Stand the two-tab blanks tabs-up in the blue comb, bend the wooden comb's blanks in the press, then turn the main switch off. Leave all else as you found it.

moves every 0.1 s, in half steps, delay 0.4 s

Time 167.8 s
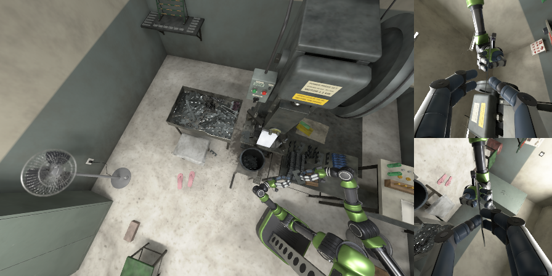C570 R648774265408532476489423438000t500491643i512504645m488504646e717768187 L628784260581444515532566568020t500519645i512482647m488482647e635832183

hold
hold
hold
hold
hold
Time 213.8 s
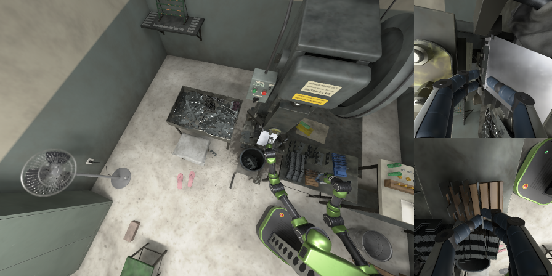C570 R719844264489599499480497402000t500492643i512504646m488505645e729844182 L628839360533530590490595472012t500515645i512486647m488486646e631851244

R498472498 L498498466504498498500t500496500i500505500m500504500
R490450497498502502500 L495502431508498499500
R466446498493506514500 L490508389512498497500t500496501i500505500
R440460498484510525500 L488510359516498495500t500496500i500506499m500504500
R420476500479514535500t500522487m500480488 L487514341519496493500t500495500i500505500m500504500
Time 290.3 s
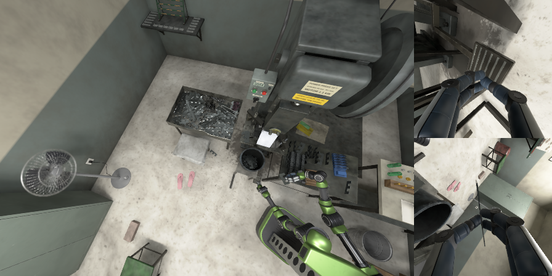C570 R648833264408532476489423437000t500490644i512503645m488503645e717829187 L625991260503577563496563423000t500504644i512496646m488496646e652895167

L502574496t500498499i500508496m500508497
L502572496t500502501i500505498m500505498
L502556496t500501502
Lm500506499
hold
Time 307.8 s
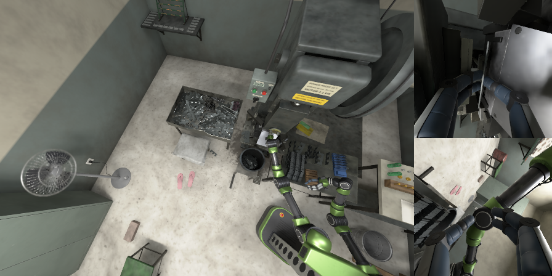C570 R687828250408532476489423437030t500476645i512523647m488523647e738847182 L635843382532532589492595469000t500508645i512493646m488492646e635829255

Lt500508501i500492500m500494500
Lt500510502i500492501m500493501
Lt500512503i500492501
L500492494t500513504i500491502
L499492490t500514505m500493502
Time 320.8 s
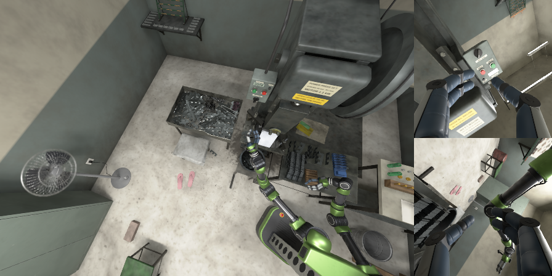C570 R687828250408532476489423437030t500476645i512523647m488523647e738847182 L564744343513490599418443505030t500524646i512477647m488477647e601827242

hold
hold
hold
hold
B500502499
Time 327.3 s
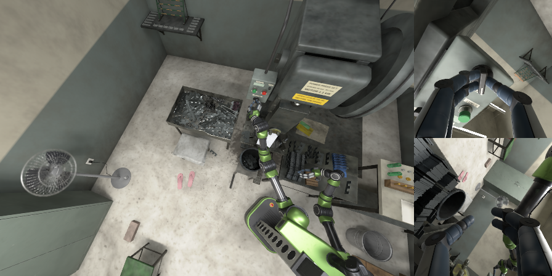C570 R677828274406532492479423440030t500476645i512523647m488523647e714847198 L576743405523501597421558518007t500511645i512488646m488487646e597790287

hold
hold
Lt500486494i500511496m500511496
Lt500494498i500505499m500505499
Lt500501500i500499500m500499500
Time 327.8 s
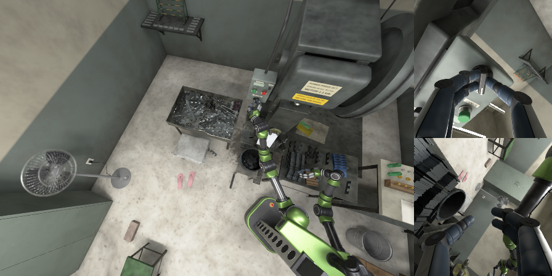C570 R677828274406532492479423440030t500476645i512523647m488523647e714847198 L576743405523501597421559518007t500511645i512488646m488487646e597790287

Lt500502500i500498500m500498500
Lt500503500i500497500m500497500
Lt500504500i500496500m500496500
Lt500511500i500489500m500489500
Lt500511500
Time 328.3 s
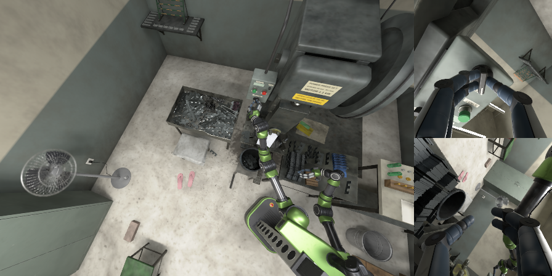C570 R677828274406532492479423440030t500476645i512523647m488523647e714847198 L576743405523501597421559518010t500513645i512487647m488486646e597790287

Lm500493500
Lt500504500
L498496496t500502500
L495496480
L489494459502500502500
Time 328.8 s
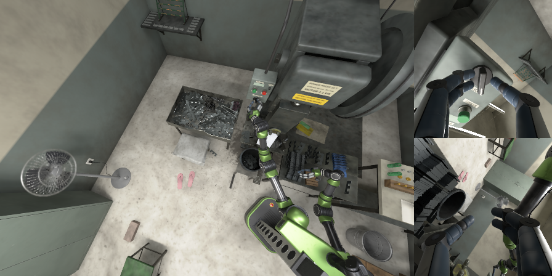C570 R677828274406532492479423440030t500476645i512523647m488523647e714847198 L576743406523501597421559518031t500524645i512476646m488476646e597790287

L485496435
L482496420
L477496404502500502500
L476496394
L476496392
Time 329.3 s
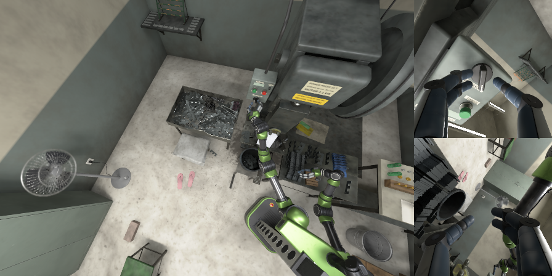C570 R677828274406532492479423440030t500476645i512523647m488523647e714847198 L575743402523501597421558518035t500527645i512474647m488474646e596792287

L477496400
L483498427
L491498455
hold
L499498492
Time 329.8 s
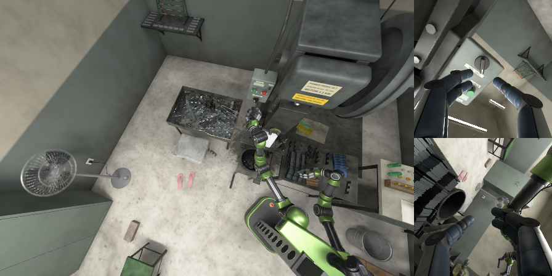C570 R677828274406532492479423440030t500476645i512523647m488523647e714847198 L570742384522500597420557518035t500527645i512474647m488474646e590805285

hold
hold
hold
hold
hold
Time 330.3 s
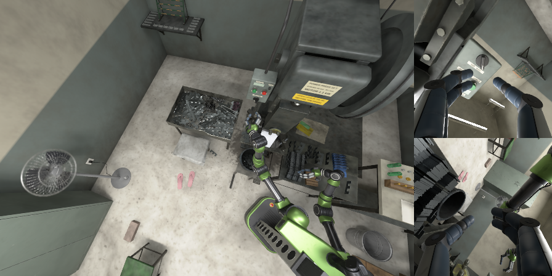C570 R677828274406532492479423440030t500476645i512523647m488523647e715847198 L569743377523501597420557518035t500527645i512474647m488474646e587808283

hold
hold
hold
hold
hold
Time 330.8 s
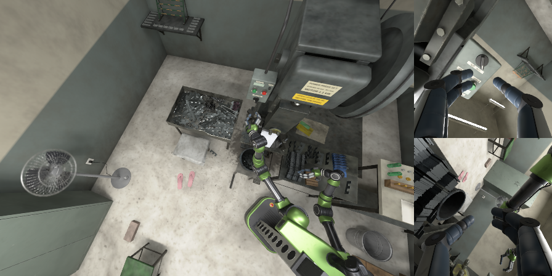C570 R677828274406532492479423440030t500476645i512523647m488523647e715847198 L569743377523501597420557518035t500527645i512474647m488474646e587808283

hold
hold
hold
hold
hold
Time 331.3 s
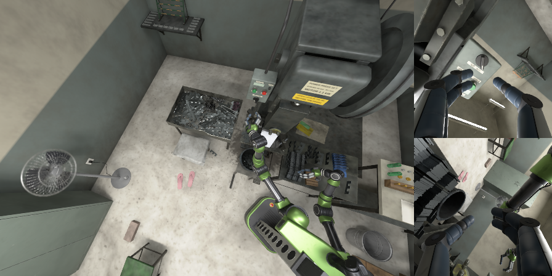C570 R677828274406532492479423440030t500476645i512523647m488523647e715847198 L569743377523501597420557518035t500527645i512474647m488474646e587808283

hold
hold
hold
hold
hold
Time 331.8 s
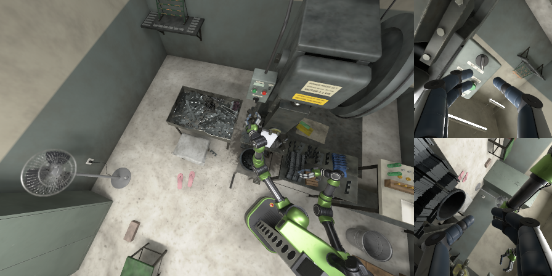C570 R677828274406532492479423440030t500476645i512523647m488523647e715847198 L569743377523501597420557518035t500527645i512474647m488474646e587808283

hold
hold
hold
hold
hold
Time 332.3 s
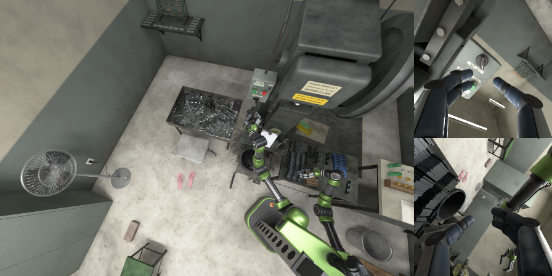C570 R677828274406532492479423440030t500476645i512523647m488523647e715847198 L569743377523501597420557518035t500527645i512474647m488474646e587808283

hold
hold
hold
hold
hold
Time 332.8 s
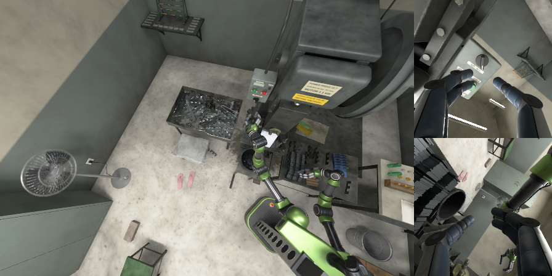C570 R677828274406532492479423440030t500476645i512523647m488523647e715847198 L569743377523501597420557518035t500527645i512474647m488474646e587808283

hold
hold
hold
hold
hold
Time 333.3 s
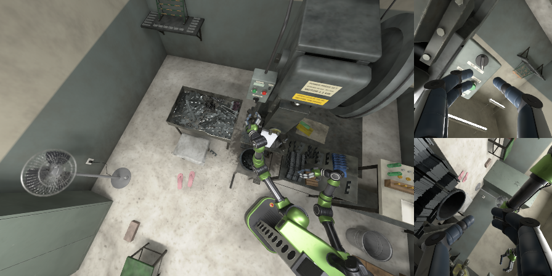C570 R677828274406532492479423440030t500476645i512523647m488523647e715847198 L569743377523501597420557518035t500527645i512474647m488474646e587808283

hold
hold
hold
hold
hold
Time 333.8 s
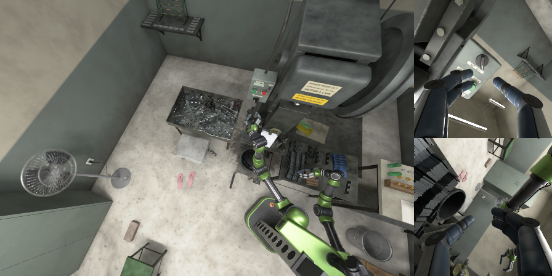C570 R677828274406532492479423440030t500476645i512523647m488523647e715847198 L569743377523501597420557518035t500527645i512474647m488474646e587808283

hold
hold
hold
hold
hold
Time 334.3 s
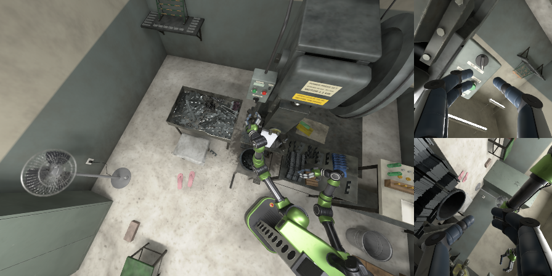C570 R677828274406532492479423440030t500476645i512523647m488523647e715847198 L569743377523501597420557518035t500527645i512474647m488474646e587808283

hold
hold
hold
hold
hold
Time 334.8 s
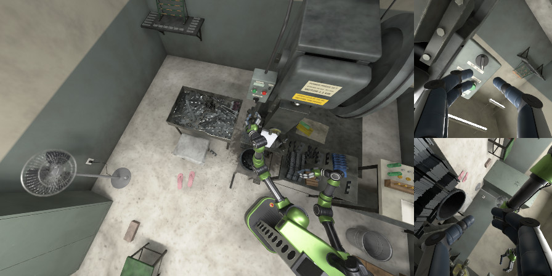C570 R677828274406532492479423440030t500476645i512523647m488523647e715847198 L569743377523501597420557518035t500527645i512474647m488474646e587808283

hold
hold
hold
hold
hold
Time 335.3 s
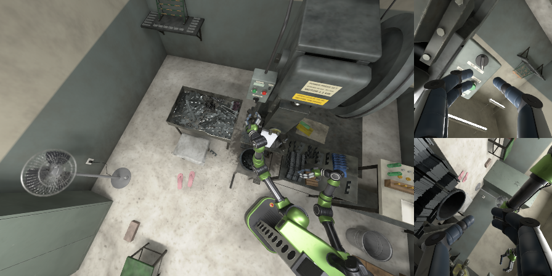C570 R677828274406532492479423440030t500476645i512523647m488523647e715847198 L569743377523501597420557518035t500527645i512474647m488474646e587808283

hold
hold
hold
hold
hold
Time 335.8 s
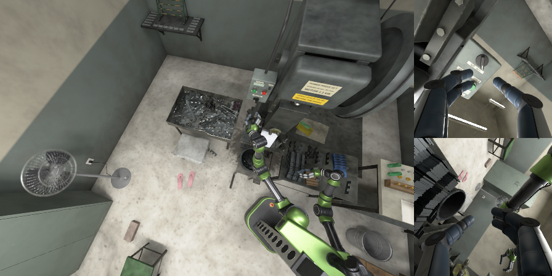C570 R677828274406532492479423440030t500476645i512523647m488523647e715847198 L569743377523501597420557518035t500527645i512474647m488474646e587808283

hold
hold
hold
hold
hold
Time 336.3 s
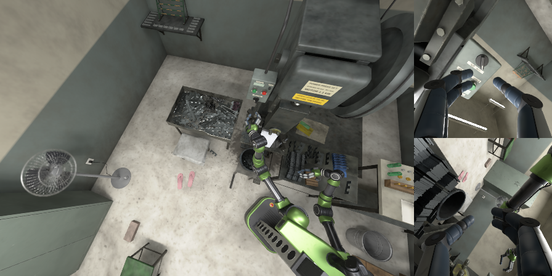C570 R677828274406532492479423440030t500476645i512523647m488523647e715847198 L569743377523501597420557518035t500527645i512474647m488474646e587808283

hold
hold
hold
hold
hold
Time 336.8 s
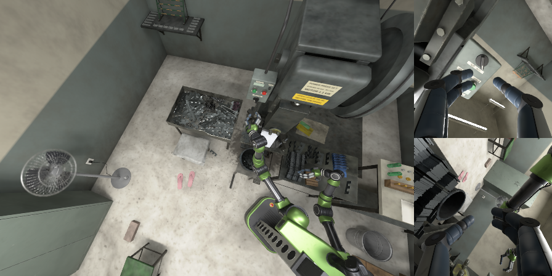C570 R677828274406532492479423440030t500476645i512523647m488523647e715847198 L569743377523501597420557518035t500527645i512474647m488474646e587808283

hold
hold
hold
hold
hold
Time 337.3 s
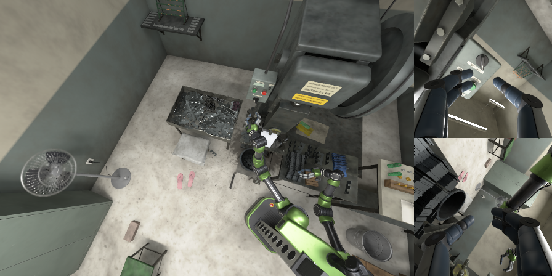C570 R677828274406532492479423440030t500476645i512523647m488523647e715847198 L569743377523501597420557518035t500527645i512474647m488474646e587808283

done
